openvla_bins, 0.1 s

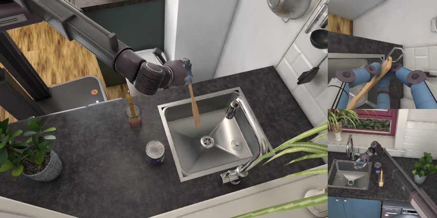R 84 -138 839, 51 -22 83, 85 -3 -52, 0, tips 0 -9 147, 5 5 146, -5 5 145. Camera 1794, 1 -50 -87

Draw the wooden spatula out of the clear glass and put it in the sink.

136 127 136 118 123 121 52 128 128 128 128 128 128 128 128 128
